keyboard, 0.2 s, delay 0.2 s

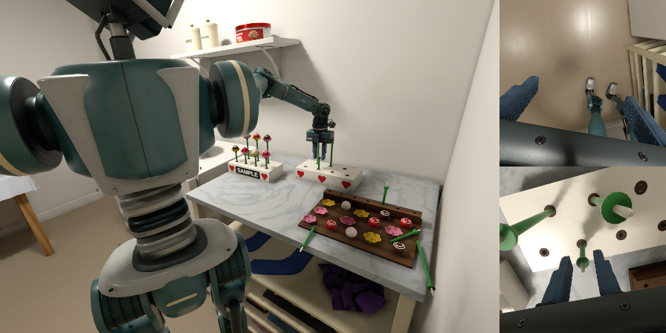R 290 384 995, 0 100 -1, 76 -1 -65, 28. L -699 239 779, 0 100 0, 92 0 38, 110. Base. Camera 508, -3 38 92, 100 8 0

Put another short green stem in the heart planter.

R> r5
